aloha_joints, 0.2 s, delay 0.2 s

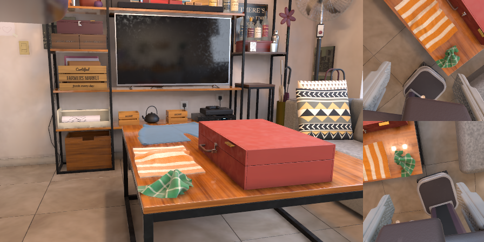R joints -34 7 14 107 -11 44 49, 391 -5 658, 20 -2 -98, -14 -99 -1, 94. L joints 31 7 12 105 0 45 -1, 396 387 678, 18 11 -98, 50 -87 0, 94. Torso joints 848. Base. Camera 107 -790 423, 38 91 -18, 92 -39 0
[0.541, 0.119, 0.201, 1.836, 0.003, 0.781, -0.018, 1.00, -0.591, 0.119, 0.243, 1.861, -0.191, 0.767, 0.860, 1.00, 0.848, 0.000, 0.000, 0.000]

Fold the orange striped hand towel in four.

[0.543, 0.123, 0.202, 1.833, 0.005, 0.780, -0.021, 1.00, -0.594, 0.121, 0.243, 1.858, -0.192, 0.769, 0.863, 1.00, 0.848, 0.011, 0.059, -0.015]
